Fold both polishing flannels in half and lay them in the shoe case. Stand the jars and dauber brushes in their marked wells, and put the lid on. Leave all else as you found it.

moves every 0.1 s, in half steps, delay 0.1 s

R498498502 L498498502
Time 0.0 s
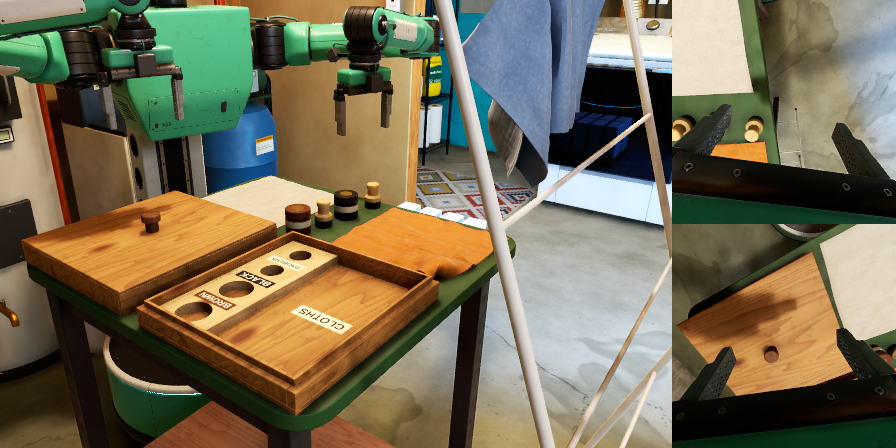C522 R415557507499600501582500558110e325514487 L515574558500600499582501557110e556531640

B501496503
B504487509
B508474518
B511462527
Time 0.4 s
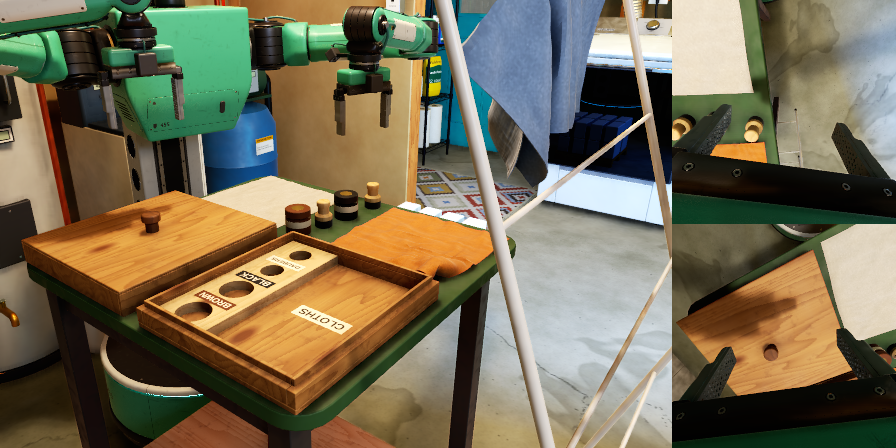C522 R415556504499600500580501560110e325514480 L514574557499600499581501559110e552531640

B514452534
L496498498 B517446538
B519443541
B519442542
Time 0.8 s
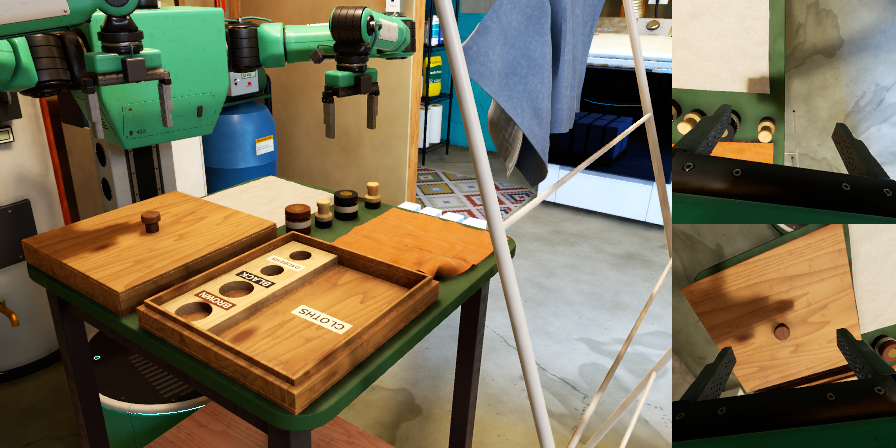C522 R414557487499600500573500569110e328514454 L506574551500600499573500568110e535531638

B518444541
B516449537
B513457530
B509468522
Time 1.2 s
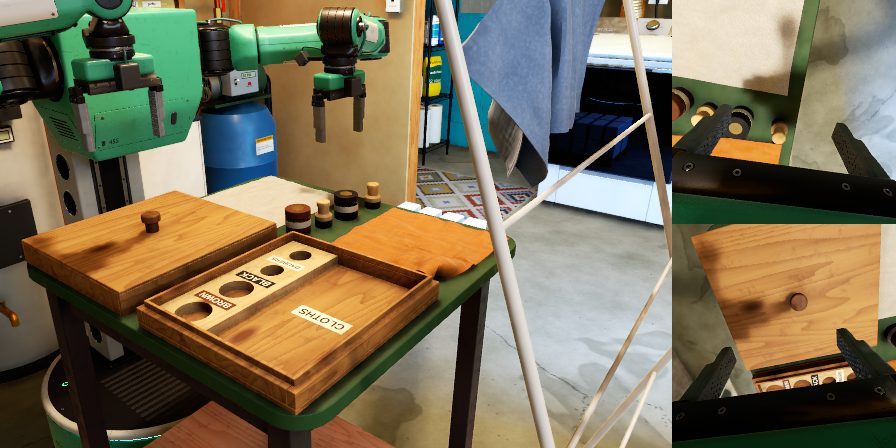C522 R416557472499600501565500576110e333514434 L501574545500600500566500575110e523531636

B505481514
B502493506
hold
hold
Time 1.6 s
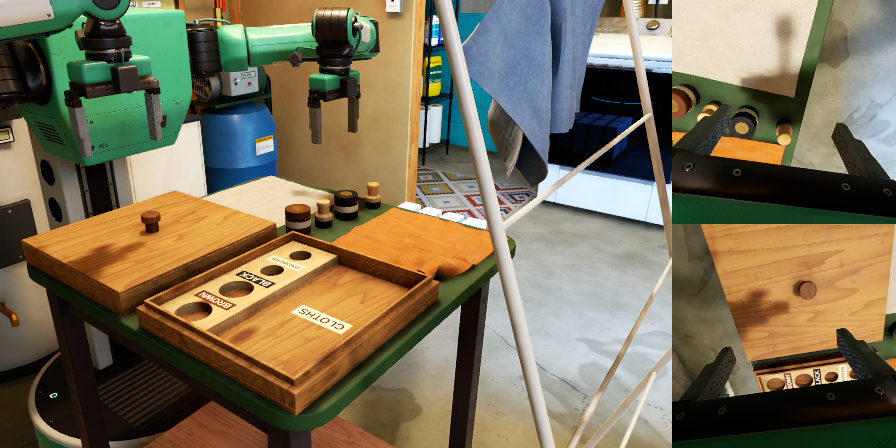C522 R417557468499600500563500578110e337514423 L499574544500600499563500577110e516531635

hold
hold
hold
hold
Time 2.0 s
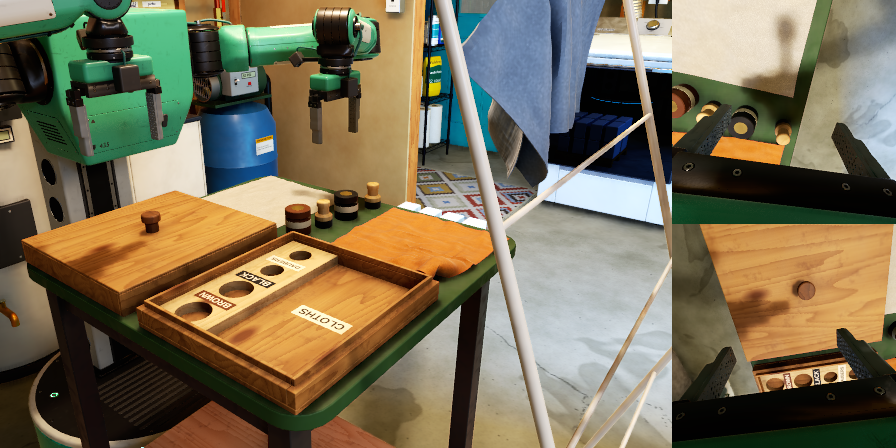C522 R417557468499600500563500578110e336514423 L499574544500600499563500577110e516531635

hold
R503504512502508500460 L495502506498510500460
R508512521504518500460 L491506509496520500460
R513520533504526500460 L489512513494528499460
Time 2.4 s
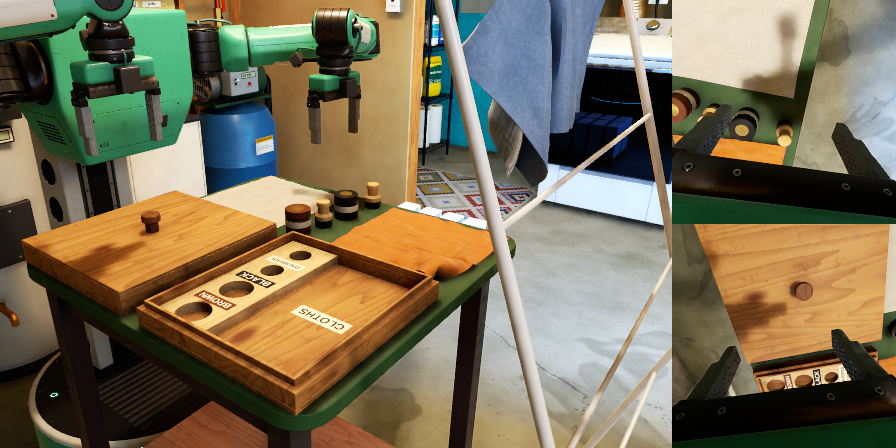C522 R418558470499600502568499574078e338514423 L499575545500600498569501572089e516532636

R515524541504532500478 L487514515494534499467
R518526543506534501500 L485514517494538501500
R517526541508536501500 L485514517494538501500
R517526541506536499500e530500501 L483514515492538499500
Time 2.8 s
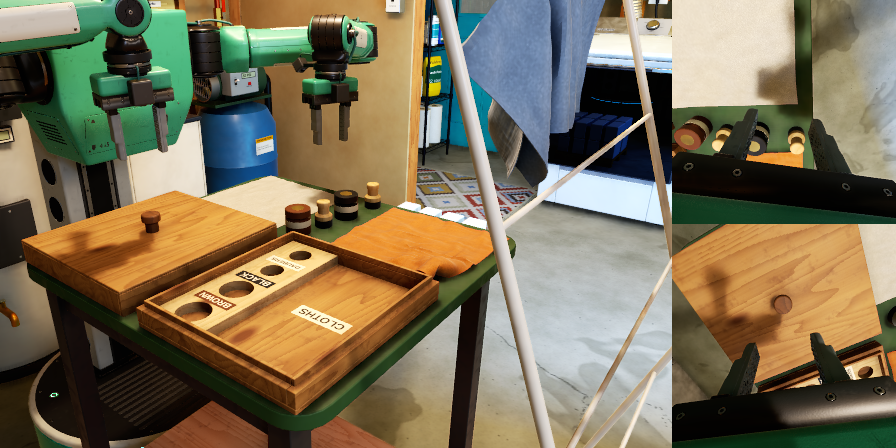C522 R422563478499600506582498557056e343515423 L496578548499600494584504554056e515534640

R515524541506534499500e530498503 L483514517492538499500
R516524543506534499500e532502503 L483514517494538501500
R518526543506534499500e534504503 L483514517494536501500
R519526541508534499500 L485514515494536499500
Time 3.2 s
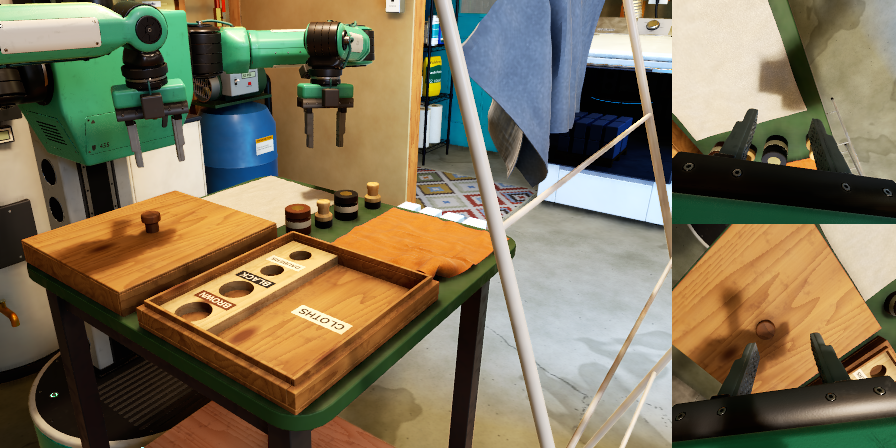C522 R426569487501600510594496533056e350515424 L493581551497599489596506527056e514537646

R517524541508534499500 L483514515494538499500
R515524541506536499500 L483514515492538501500
R517526541506536499500 L483514517492538501500e488502529
R517526541506534499500 L483514517494536499500
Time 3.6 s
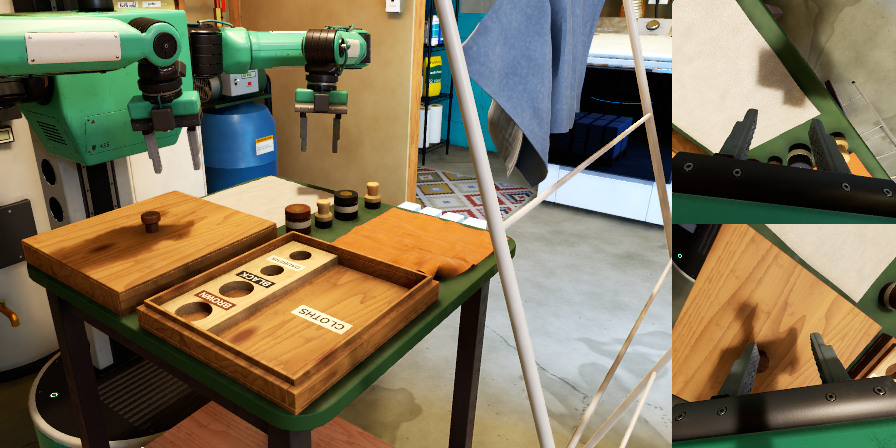C522 R430575496504599514600495506056e358516425 L490585555494599485600506498056e511539653

R517526541506534499500 L483514517494536499500
R517526539506534499500 L483514517494538501500
R517524539506534499500 L483512515492538501500
R517526541508536499500 L483514515492538499500
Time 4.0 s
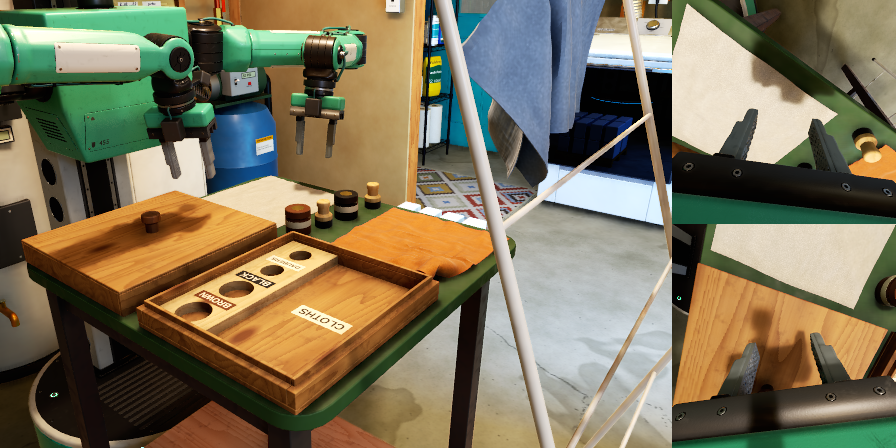C522 R435582505508598517597496477056e368517427 L486588559489598482594504466056e508540660

R517524541508536499500 L483514517494536499500
R517524539506534499500e537506515 L481514518494536501500
R517526539506534499500e538504517 L483512517494536501500e489504517
R517524539506534499500 L485510513494530499500
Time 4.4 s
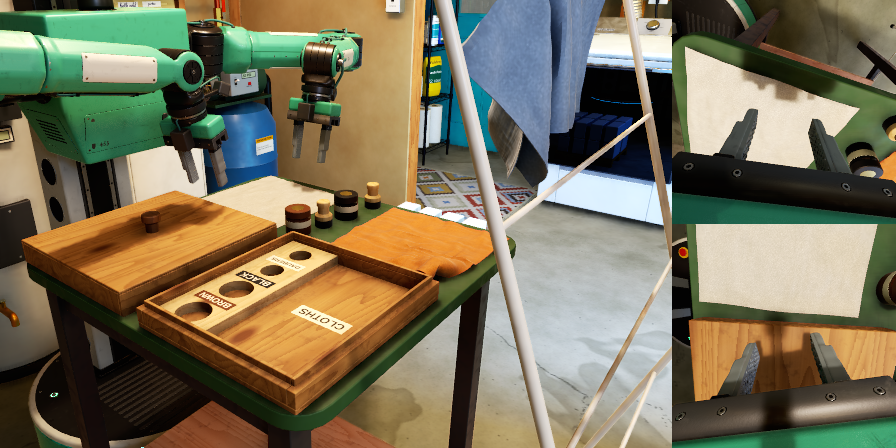C522 R439588514513597519587498452056e377519430 L483592563484597481581502441056e506542665

R517522537506534499500 L489506509496522498500
R513520531506528499500 L492504505498512500500
R508514521504520500500 L496500502500504500500
R503506512502510500500
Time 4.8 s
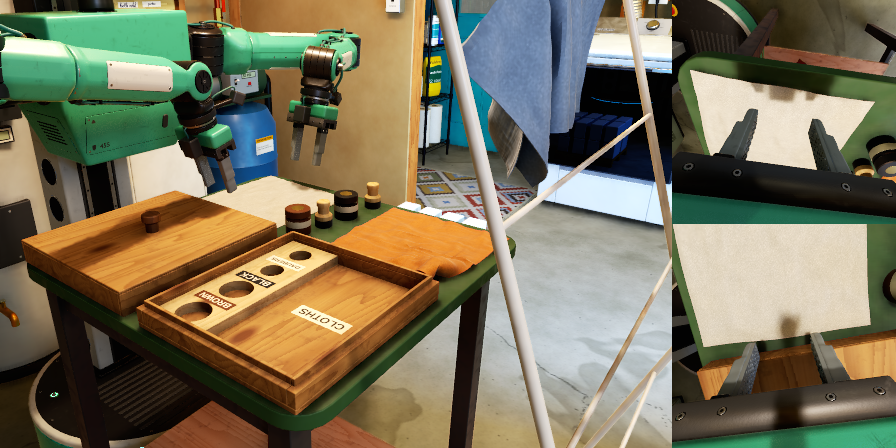C522 R443592521517597519575500434056e384521433 L482593564483597481574500433056e505542666

hold
hold
R498498498500500498500
hold
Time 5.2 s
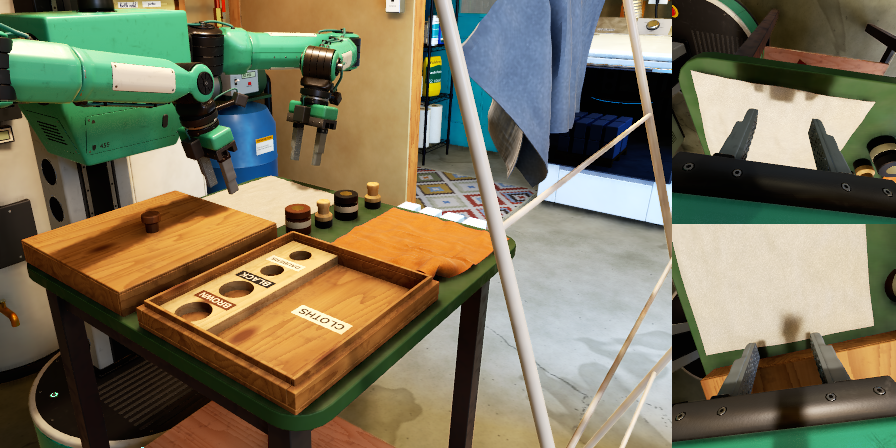C522 R443593522517597519575500433056e385521433 L481593564483597481574500433056e505542666

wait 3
R496498500 L496496498
R494498499
hold
hold
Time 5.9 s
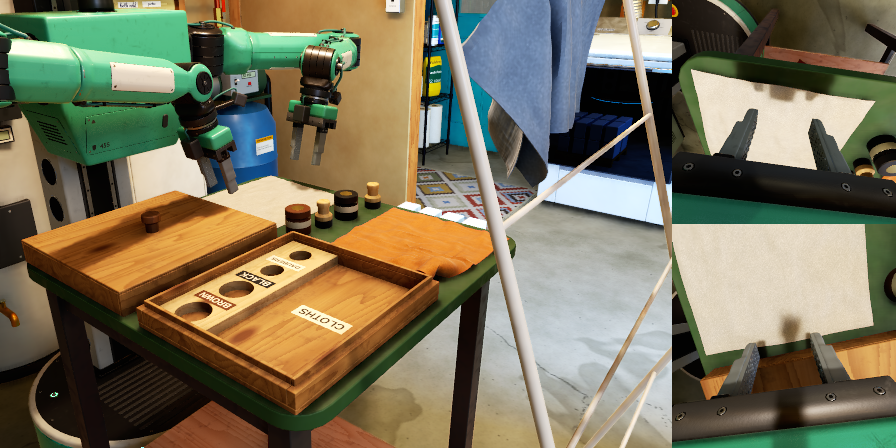C522 R443593521518597519574500433056e384521433 L481593564483597481574500433056e505542666

hold
R500514504 L494514497
R501530508 L489530493
R503546510500498500500 L489546489
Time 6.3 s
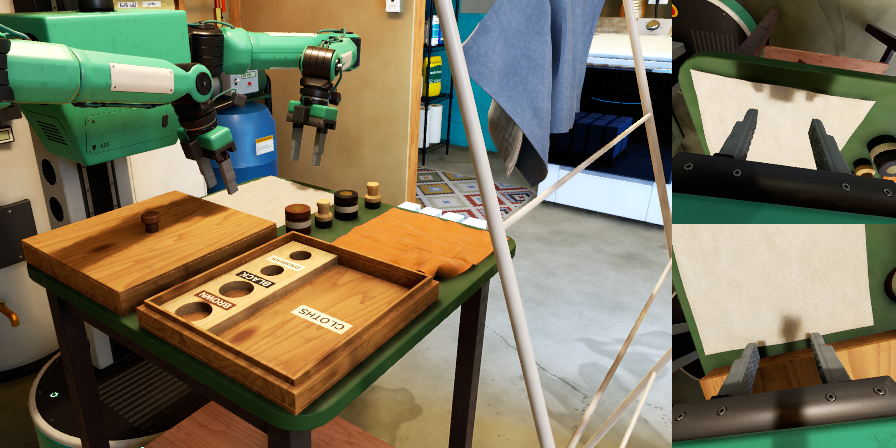C522 R443594522518597519575500433056e385522433 L481594564483597481574500433056e505542666

R505554512 L487554487500502500500
R503548512e519526506 L489548489
R501534508500498500500 L491534491
R498516504 L494516497
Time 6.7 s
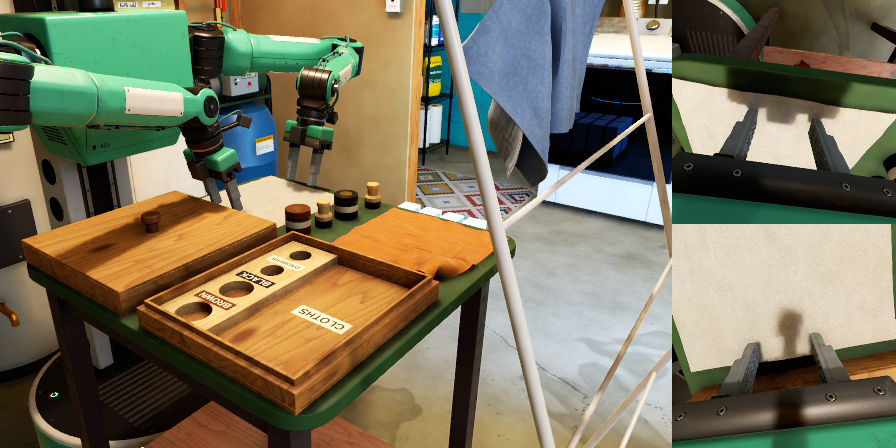C522 R444605524517597519575500434056e390529435 L479605561482596481574500432056e507547662

R498504500500500500500
hold
R498498500
hold
R500500500 L498500500
R500504500 L496504498
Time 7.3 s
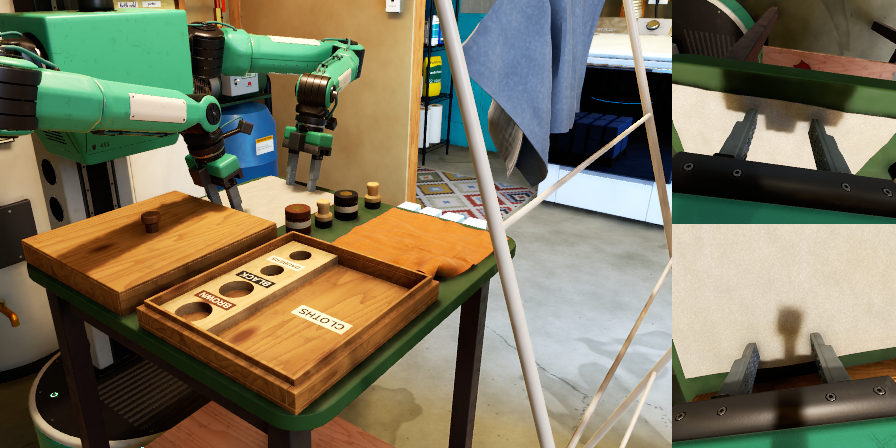C522 R444607525517597519576500434056e390530435 L478607561482596481574500432056e507547662

R498506500 L496506498
R498506502 L496506498
hold
L496504498
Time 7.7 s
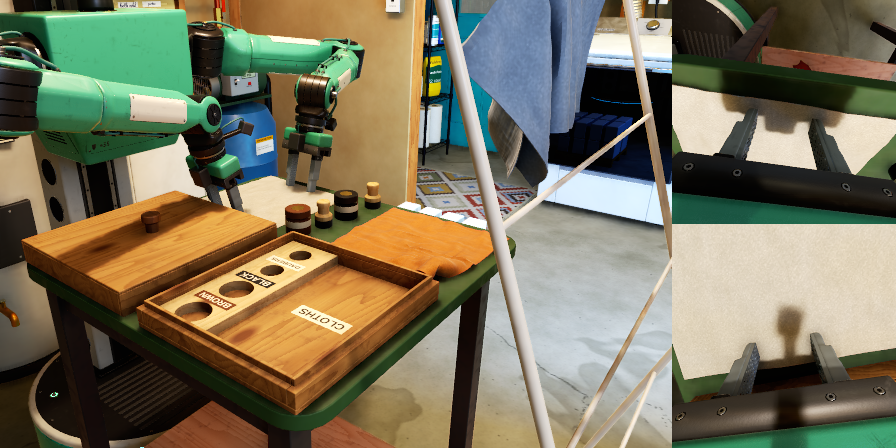C522 R444607525516597519576500435056e390530435 L478607561483597481574500433056e507547662

hold
R498504500
hold
R498504502500500498490 L496502498500500500490
R498504502500500498490 L496504500500500500490
R500504502500500500490 L498504500500500500490
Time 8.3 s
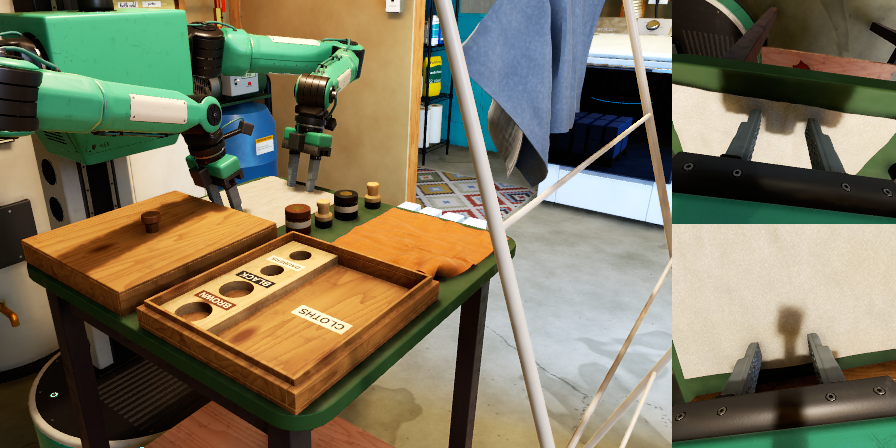C522 R444607525516597520576500435047e390530435 L478607561483597481574499433046e507547661

R502504502500502500490 L500504502500500500490
R502504502500502498490 L500504502500500500490
R502504502500500498490 L500504502500500500490
R502504504500500500490 L500504502500500500490
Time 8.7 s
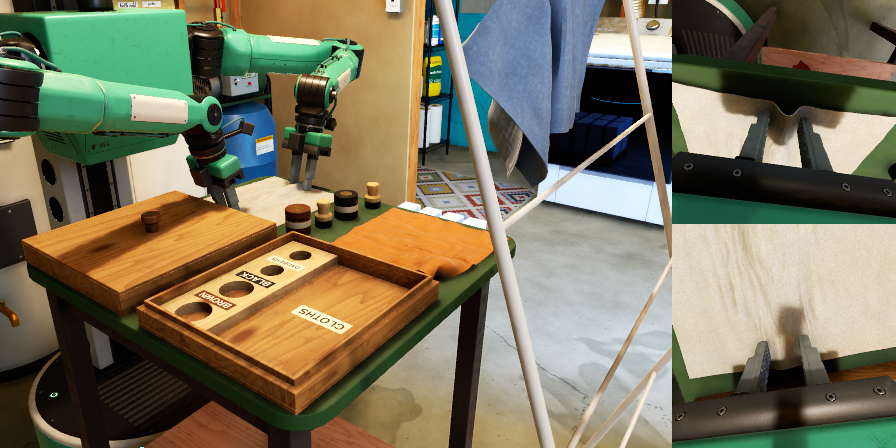C522 R444607525517597520575500434027e391530436 L478607561483597480574499433027e507547662

R502504504500500500490 L502506504502500500490
R502504504500500498490 L502506504502500500490
R500504504500500498491 L502506504500500500491
R500504502500500500494 L500506502500500500494
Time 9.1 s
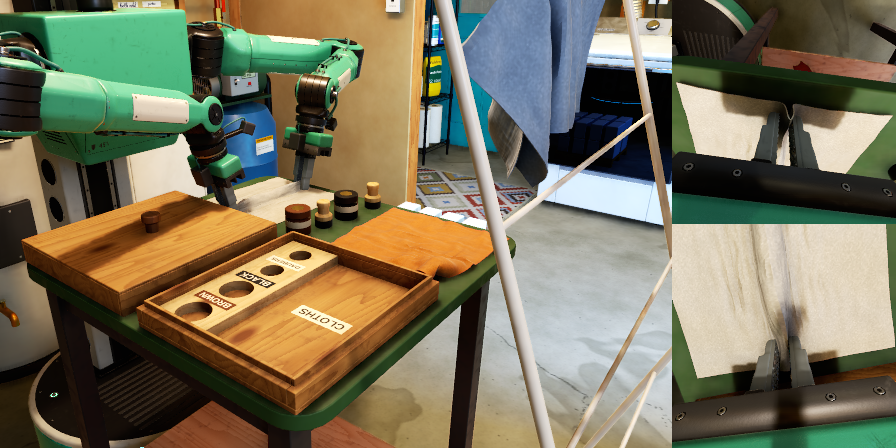C522 R445607525517597519575500434010e391530436 L479607561482596480574500432008e507547662

R500504502500500500495
hold
L500506502502500500495
R498502502 L500502502
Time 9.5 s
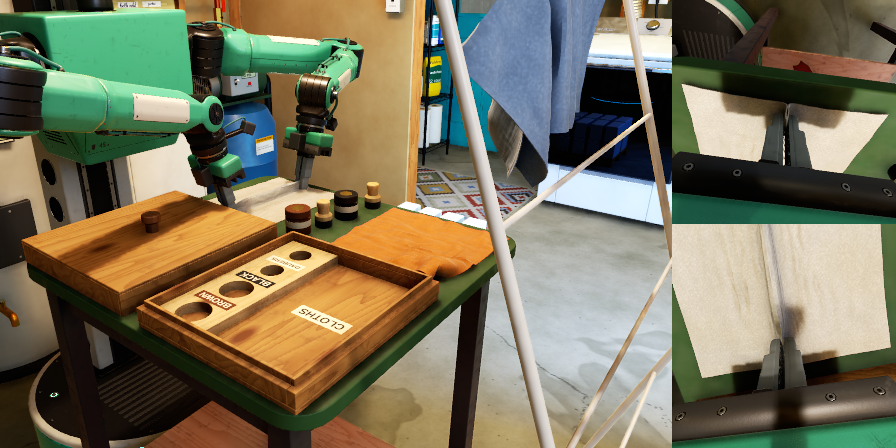C522 R445607525516597519575500434003e392530436 L479607561482597481574500432002e507547662

R498486502 L500488502500500500500
R498466502 L498468502
R498434502 L496434500
R496410500 L496408500
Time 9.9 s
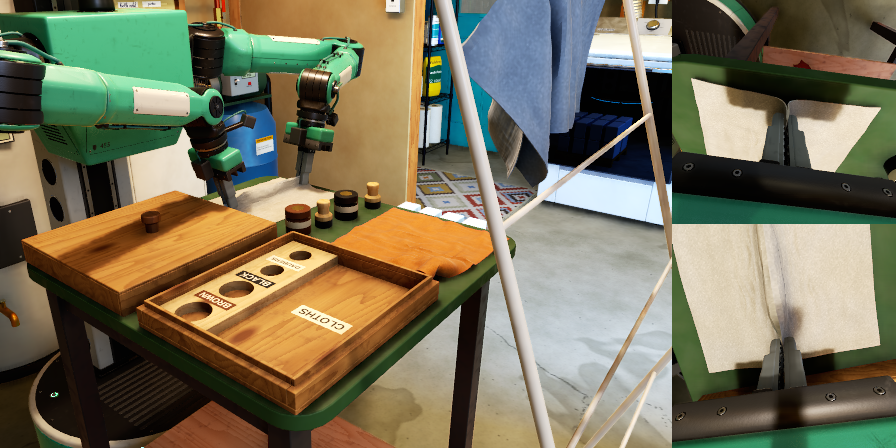C522 R445600526516597519575500434003e391526436 L479600561482596481574500433002e507545663

R496396498e482440498 L496394500
R496390498502500500500e478436500 L496390498
R498388498 L496388496
R499394492500498500500 L499394490500500500500
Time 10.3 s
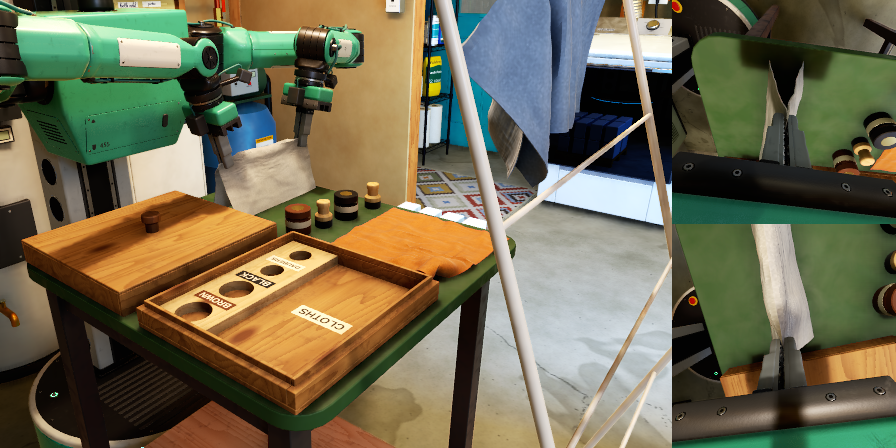C522 R445579525517597520575500434003e387516436 L479580561483597481574500433002e508540662

R509414463496498496500 L509414461498500496500
R518440430493500493500 L518438428496500494500e530470423
R526472403493500493500 L524470406493500493500
R529494393493498491500 L527494395491498489500
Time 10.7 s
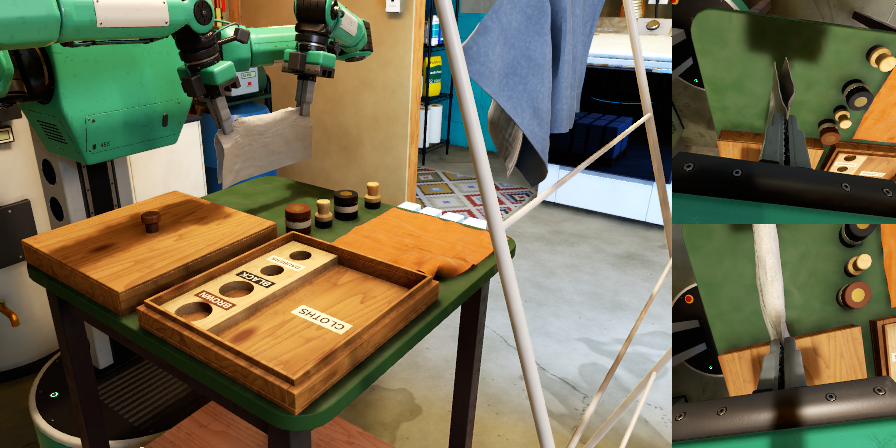C522 R448563515520597516576495435003e380508434 L482563551485597479574496433002e512533651

R531504393491498489500e448520474 L529506395489496489500
R531504393489498489500e454516480 L529506397489496489500
R529504395489498491500e458518481 L529506397491498489500
R529504393491498489500e460522483 L529506395491498489500
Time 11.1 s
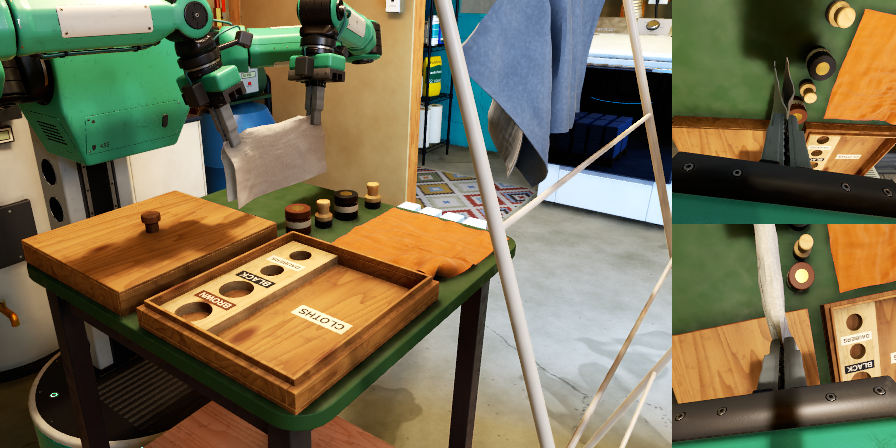C522 R456564491527596511576486437003e368511428 L489564528493596472574486435002e517532632

R531504393491498489500e465522485 L529506395489498489500
R531504393491500489500e471518488 L531506395489498487500
R531504395489500491500 L531506397491498487500
R531504395489498491500 L531506397491498489500
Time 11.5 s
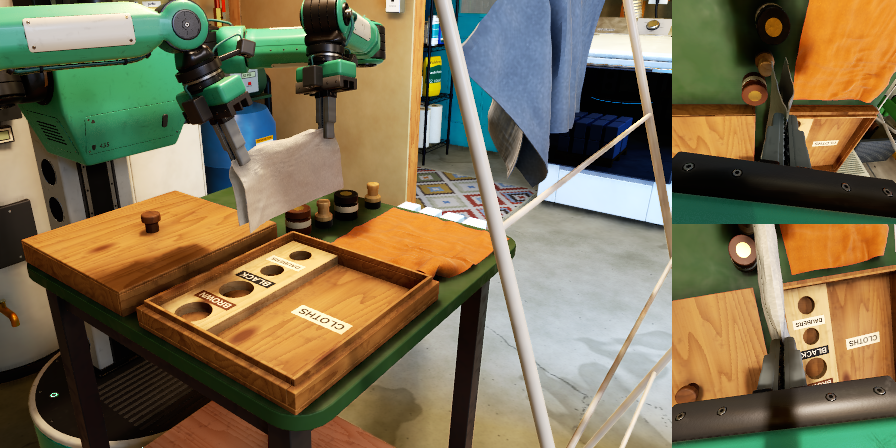C522 R463565468534594505575476439003e360515425 L495565504501594466573476436002e517532613

R531504395491498489500 L531506397489498489500
R531502395491500489500 L531506397489498489500e485498423
R531502395489500489500 L532506399489498489500
R531502395489498489500 L532504399489498489500
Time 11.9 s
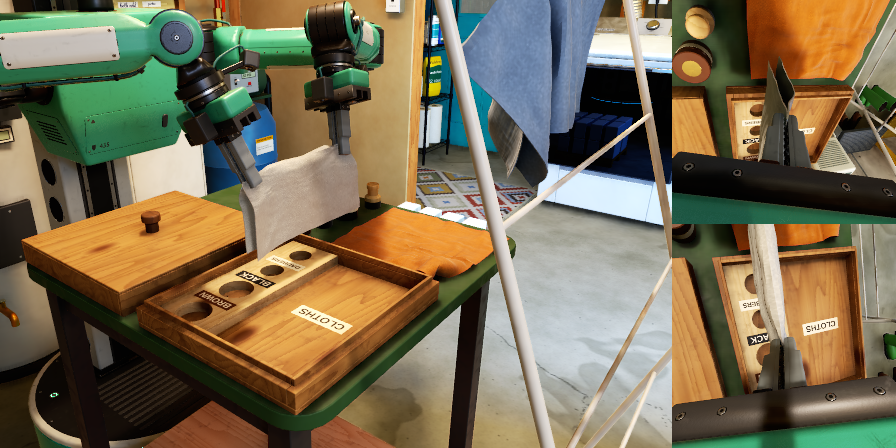C522 R471566444541591500574466442003e356520424 L502566481508591460572467439002e515532595

R531502395491498489500 L532506399489496489500
R531502395491498489500e514510501 L533506397489496487500
R531502395489500489500e520510502 L533506397491498487500
R532500399489500489500 L532504401491498489500
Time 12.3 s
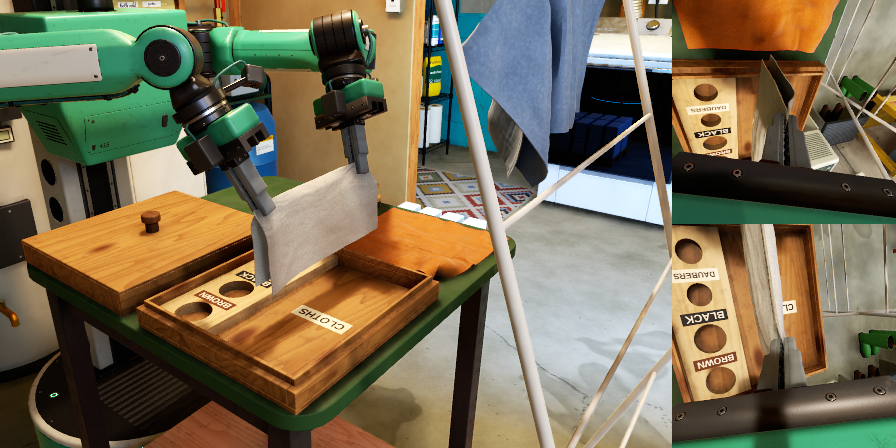C522 R478567420548587495572457445003e357523423 L509568458515587454570457443002e509532577

R530500405491498491500 L530504409489498489500
R527500413491498491500 L529504417489498489500
R521500438493500493500 L523502440493498491500
R513498461496502494500 L515500463496498494500
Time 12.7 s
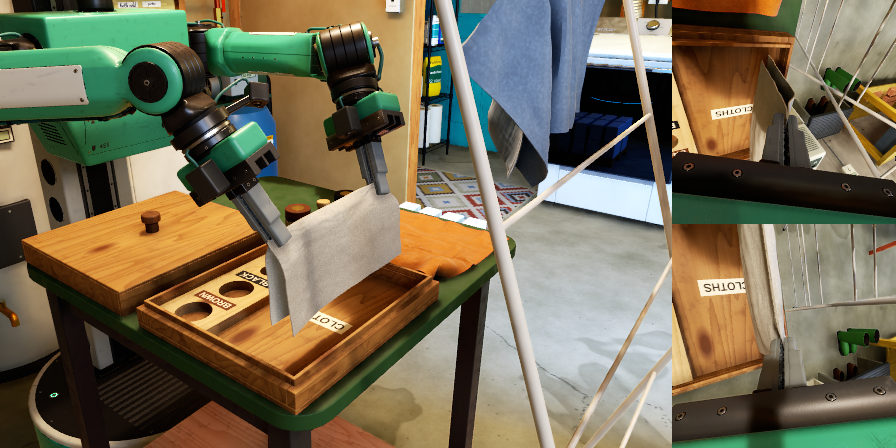C522 R485569398555583490569449449003e363527424 L515569436522583449567449447002e497533557

R507494483 L509500485
R502496498498500500500 L506500499498500498500
hold
hold
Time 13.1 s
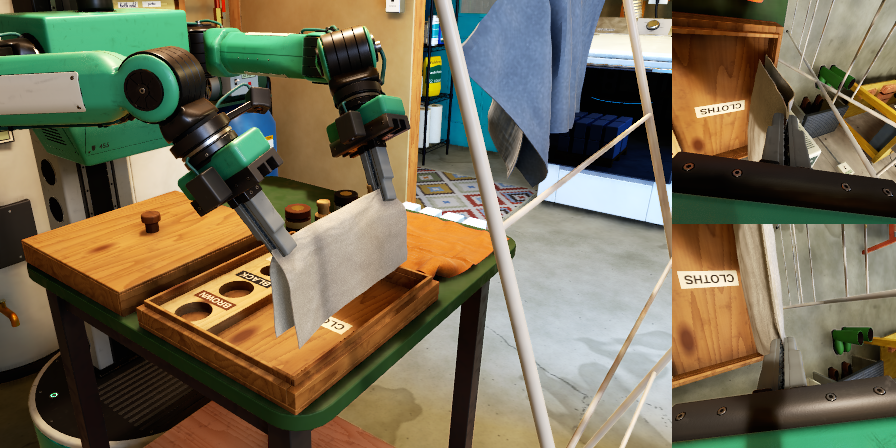C522 R486568396555582489568447450003e364528424 L516569434523582448567447448002e495533555

hold
hold
hold
hold
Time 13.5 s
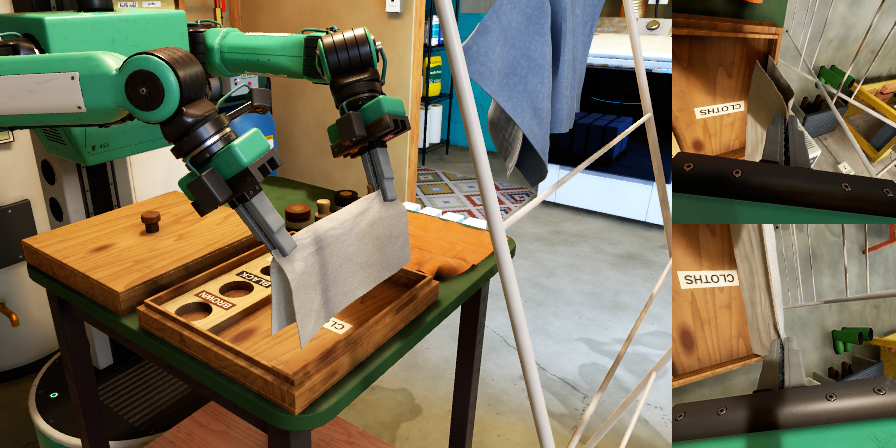C522 R486568396555583489568447450003e364528424 L516569434523582448567447447002e495533555

hold
hold
hold
hold
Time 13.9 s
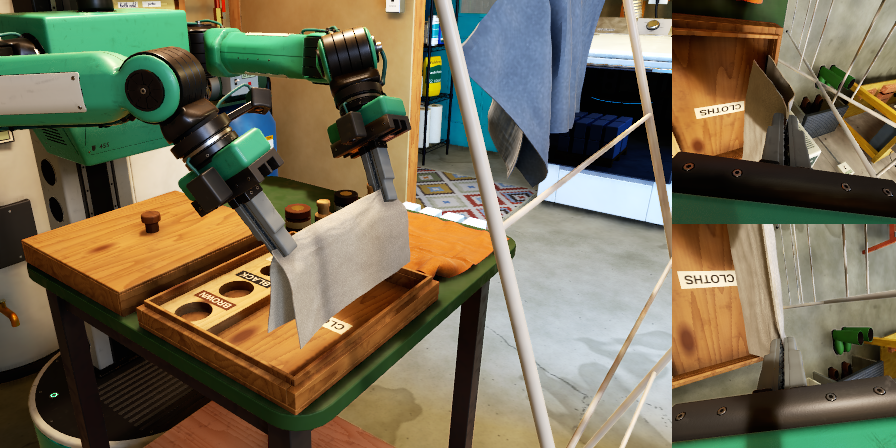C522 R486568396555582489568447450003e364528424 L516569434523582448567447447002e495533555

R497514506 L499514506e500506500
R493532509 L495532510e504516504
R487550513 L489550515e509524509
R479562518500502502500 L483560517500502500500
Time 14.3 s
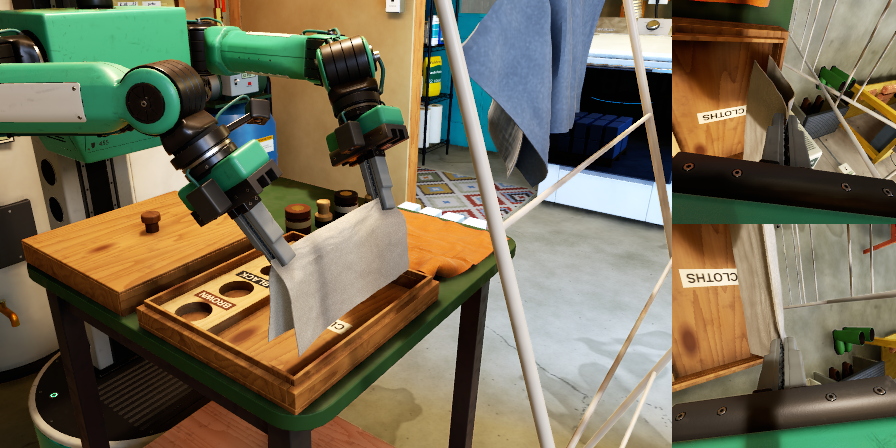C522 R484575397555583489568447450003e362530424 L515576435523582448567447448002e497536557

R474558522 L478558524502502502500
R468556529502502502500 L470556531
R462556531502500504500e475518494 L465556533502500502500
R461554531502500504500e473514494 L465554533502500504500
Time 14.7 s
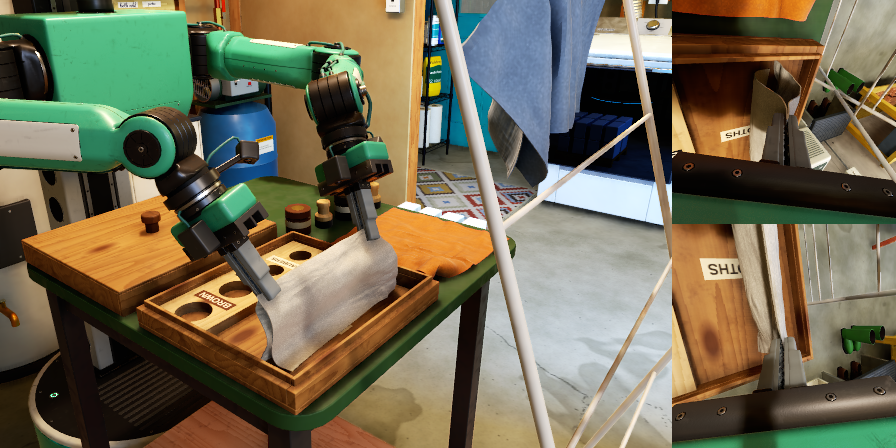C522 R478588402554584489569449448003e355535422 L509588440522583448567449446002e500542562

R461552531502500504500e474516496 L463554533504500504500
R462552531504500504500e478516496 L465554533504500504500
R468542525502500504500e484516499 L470542527502500504500
R478528520e490514499 L478530522
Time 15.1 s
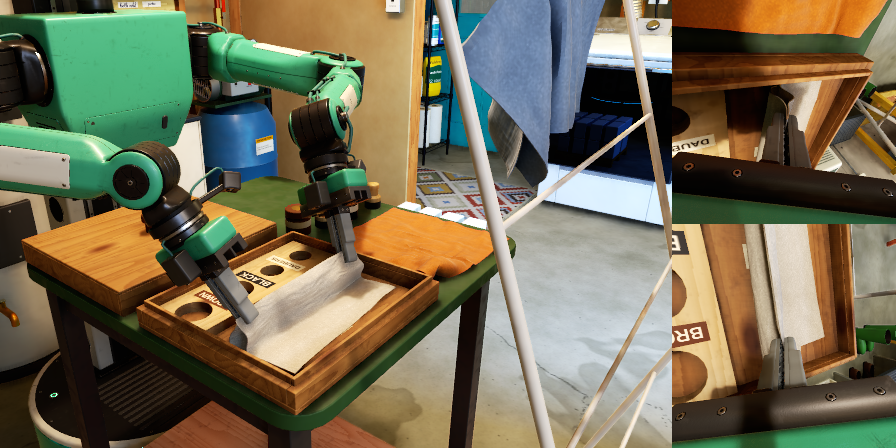C522 R471598408552585491570452447003e350537422 L502599446520584450568452445002e502547565

R487514511 L489514515
hold
R498498502
hold
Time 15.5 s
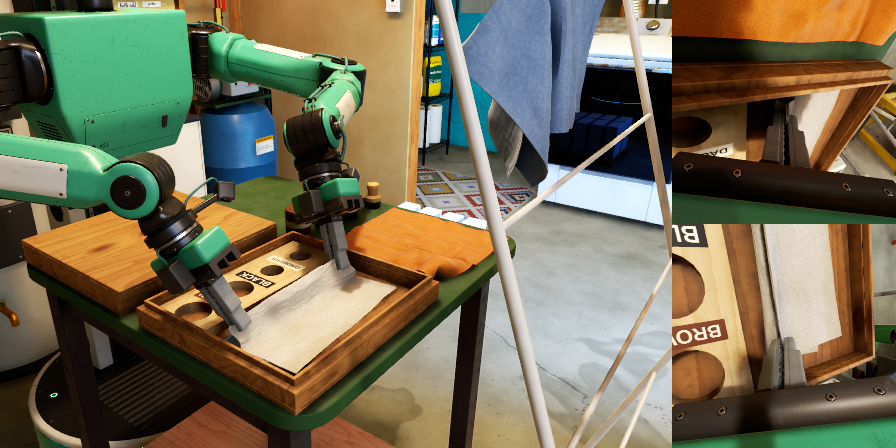C522 R469601410552585491570452448003e348538421 L500602448519585450569453445002e503549567

R498498502500500500519 L500496504500498500520
R498496502
R498492504 L496494502500500500500
R495482508502500502500 L491482507502500502500
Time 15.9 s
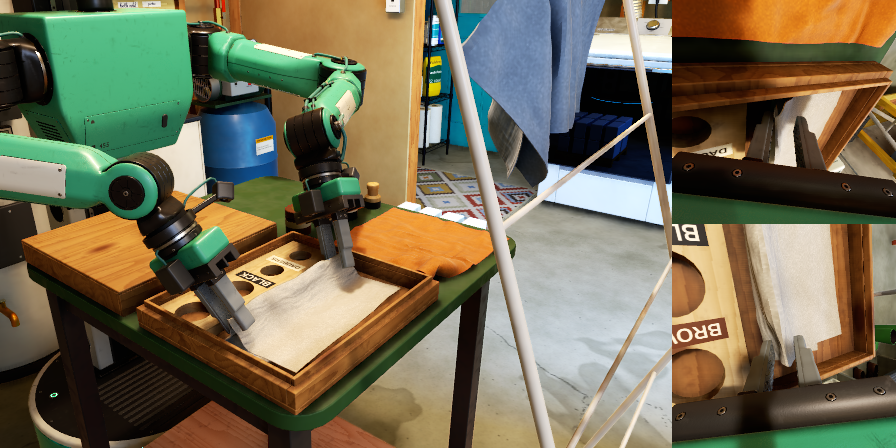C522 R469601409552585491570452447022e348538421 L500601448519585451569453445022e503549567

R489468515504500506535 L487464513504500504534
R486448527507500507500 L489444531507500509500
R494438543509502511500 L496438550509500513500
R523456558509502513500 L530456566509500513500
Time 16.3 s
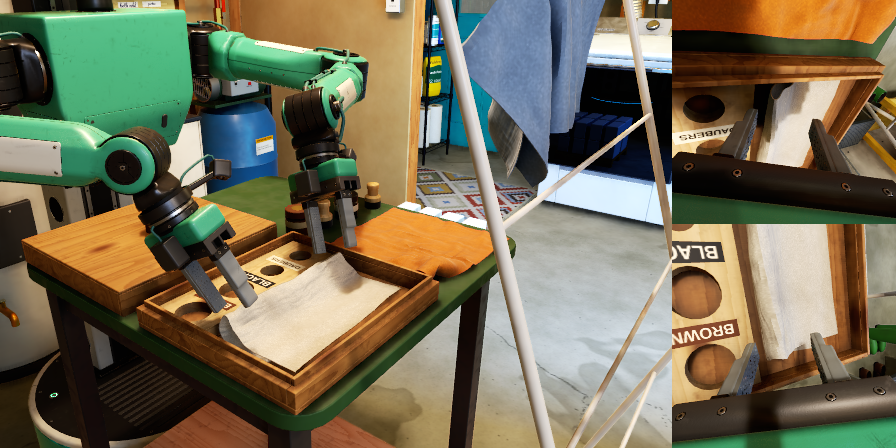C522 R466593413548588495572458445057e347536421 L498593452515588454571458444056e504545568

R558482571511500515500 L561486575511500515500
R574500574513500515500e602490517 L579504580511500515500e527500558
R576502572511500513500 L579506580511500515500
R572502570509500513500 L575500580511500513500
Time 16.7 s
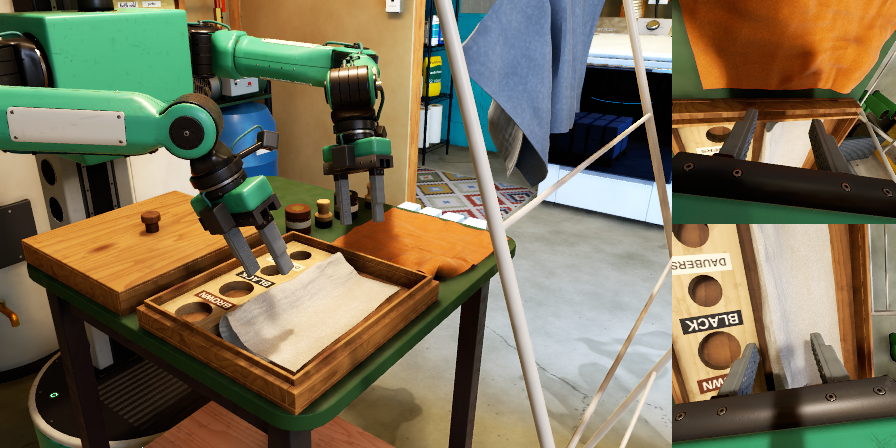C522 R481590430536593504576472442057e367531425 L514590470504593463575473440056e511543583

R572502572511500513500 L575500580511500513500
R574502572511502513500 L577502580509498513500
R574504572511502513500 L577504580509498513500e511500537
R574504572511500511500 L577502580511500513500e508494527
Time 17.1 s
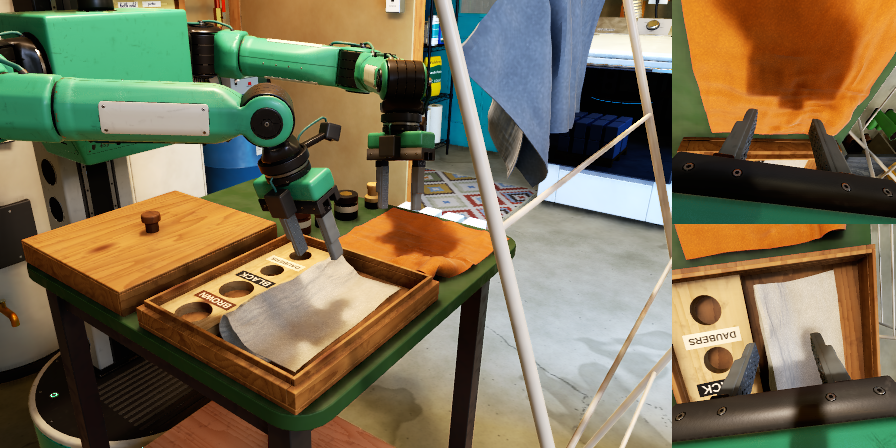C522 R495591443528596510578484439057e383532431 L528591485496595469578483439056e514544592

R572502570511500511500 L575500576511500513500e506494518
R568502565509500511500 L570502572511498513500
R559502557509500511500 L564500567509498511500
R542502543507500507500 L546500548507500507500
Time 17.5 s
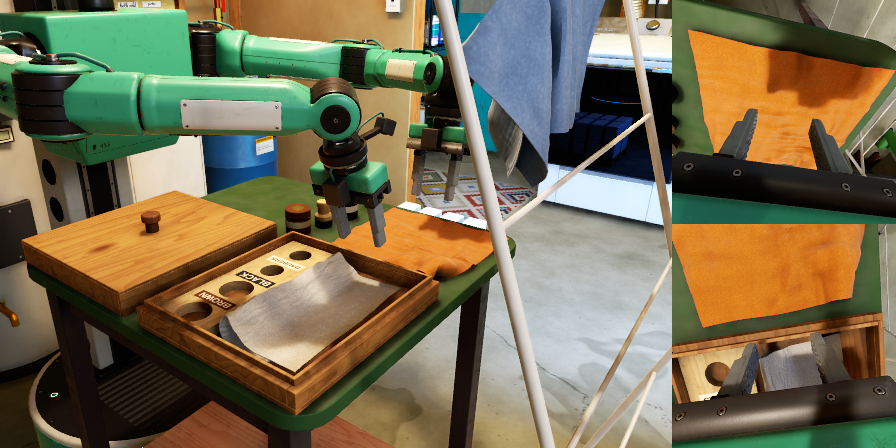C522 R513592459517597519579498439057e409534450 L547592503486596478579498439056e516543600

R524500528504502504500 L529500532504500504500
R509498511 L509498513
R498496502500500500500
hold
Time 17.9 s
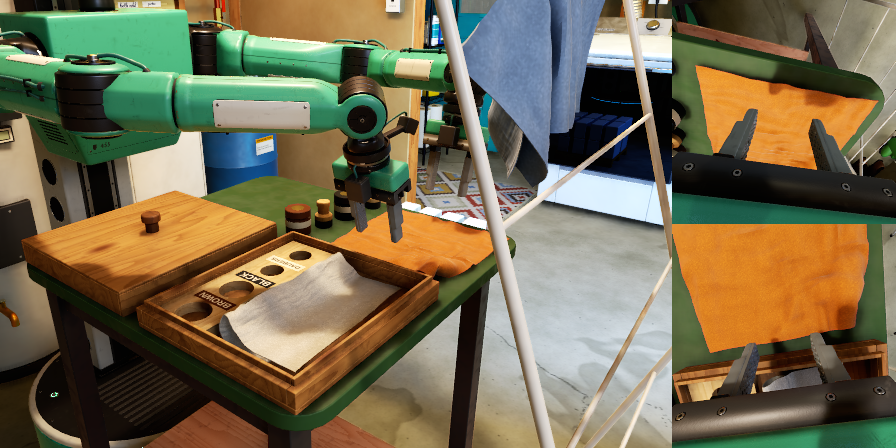C522 R517592463515597521579501438057e414535455 L551592507484597480579500439056e516543600

hold
R491498485498500498460
R483498465494500497460
R473496440492502495460
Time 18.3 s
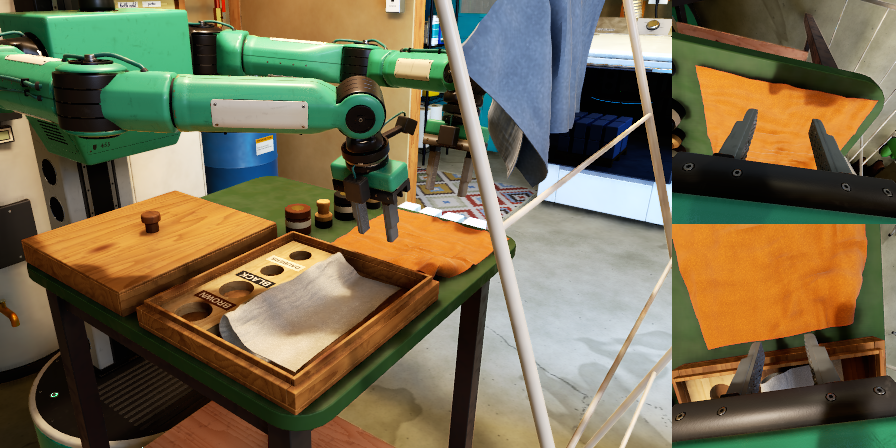C522 R515592460516597519579499438022e412535453 L551592507484597480579500439056e516543600

R465496421487502493477
R458496409485502493500
R456496403485502493500
R456494401485502493500
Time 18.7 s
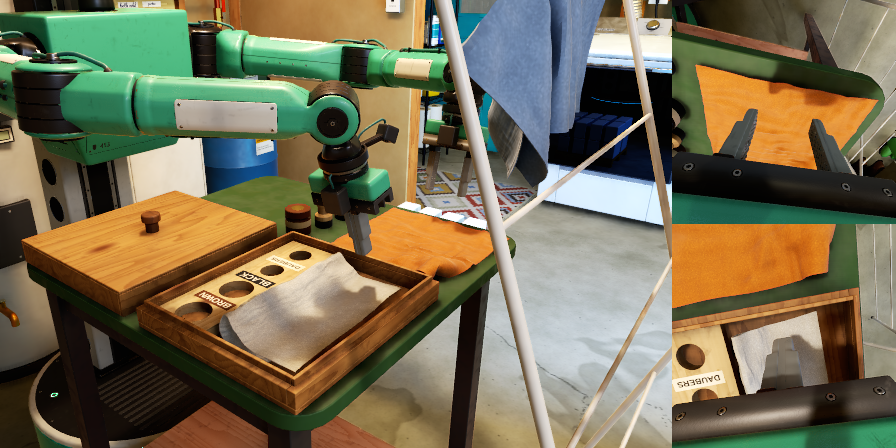C522 R507592440521597509577489438000e402533443 L551592507484597480579500439056e516543600

R455494399483502493500
R456496401483502491500
R456496401483502491500 L498498502
R456494401485502493500e460498477
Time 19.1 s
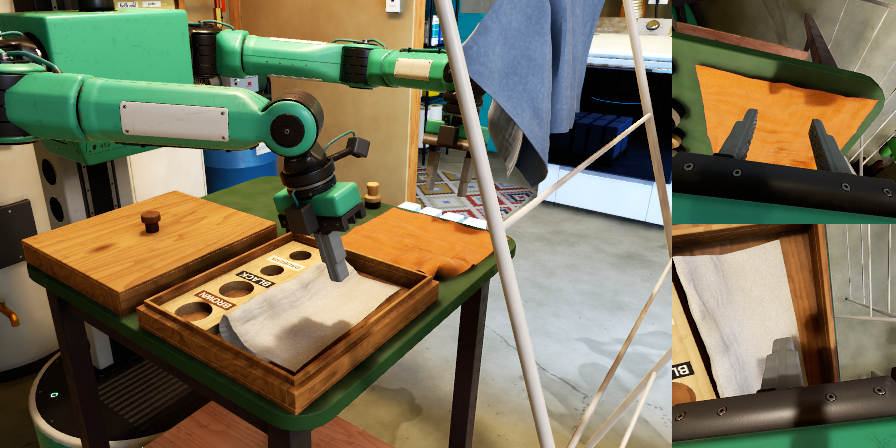C522 R498591418527596497576476439000e390532435 L551592507484597480579500439056e516543600

R458496403485502493500e464498481
R461506415485502493500e471504484
R468522432488500495500 Le499502490
R483538459
